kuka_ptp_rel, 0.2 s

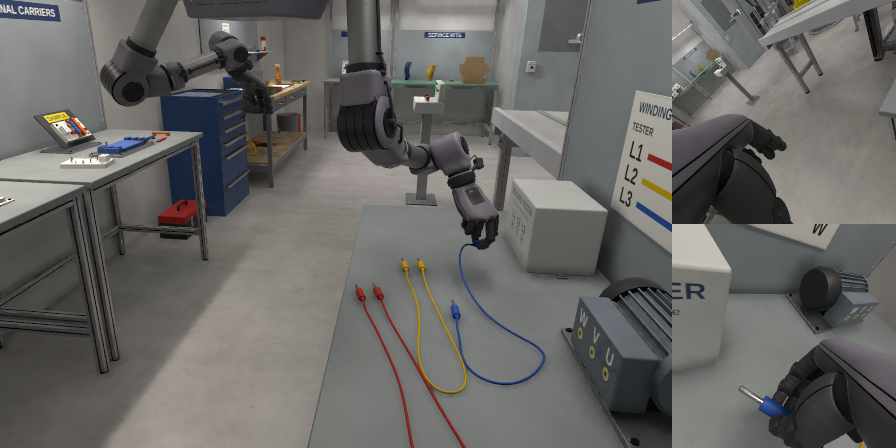R joints -18 10 91 -19 -83 128, 259 -433 937, 18 4 -98, -47 -87 -13, 9, tips 15 36 124, 22 60 125, 5 60 125, -12 42 56, -28 39 51. L joints -25 28 138 13 -74 21, 347 330 1164, 0 0 -100, -100 0 0, 96, tips 15 12 123, 26 -105 124, 5 -106 125, -16 -106 122, -40 -102 103. Torso joints 740. Base. Camera -815 -721 1371, 79 51 -35, 55 -84 1

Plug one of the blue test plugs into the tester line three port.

R: PTP_REL {A1 9.25, A2 -1.88, A3 -5.70, A4 3.36, A5 -8.30, A6 9.87}
R: GRIP(0.0)
L: PTP_REL {A1 -0.08, A2 0.11, A3 0.02, A4 0.01, A5 0.06, A6 0.09}
